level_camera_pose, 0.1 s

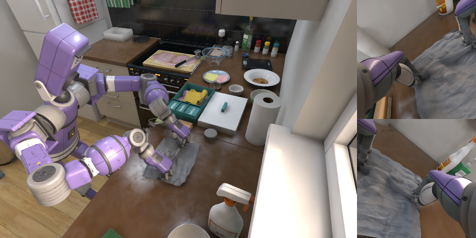R -89 738 488, 1 100 0, 91 -1 -41, 0, tips 17 41 124, 22 53 126, 8 50 125, -13 47 121. L -20 737 646, 1 100 -1, -91 1 41, 0, tips 14 -37 125, 22 -51 126, 3 -50 126, -12 -47 122. Base. Camera 754, -3 66 75, 100 5 0
R478685372501600500591499459000t500500500i500500500m500500500r500500500 L495684411501600499409501541000t500500500i500500500m500500500r500500500 B500500500

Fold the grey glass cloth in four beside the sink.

R478682372t504538479i496474487m497489494 L495681412t507457476i497524487m502514492
